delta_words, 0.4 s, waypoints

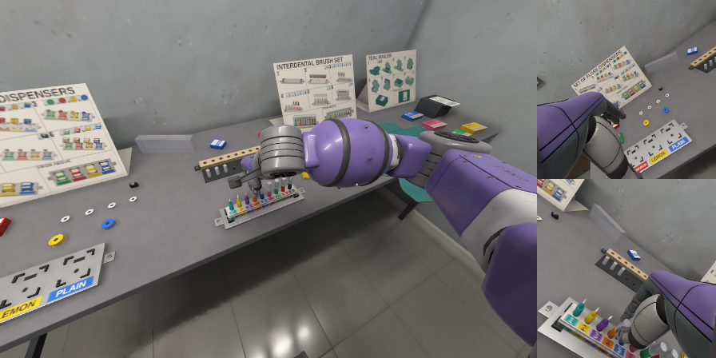R -40 360 327, -2 100 4, -42 -4 91, 3, tips 15 33 125, 16 57 126, 7 44 67, -10 41 60. L -439 118 6, 0 100 0, 43 0 -90, 96, tips 15 12 123, 21 -106 124, 4 -106 125, -13 -107 122. Base. Head -25 45. Camera 441, 0 70 71, 100 0 0

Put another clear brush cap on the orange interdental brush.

R up 20 tipaway 0 open 5t500496500i500503500m500500499r500500500 L right 0 B500500500 E505499
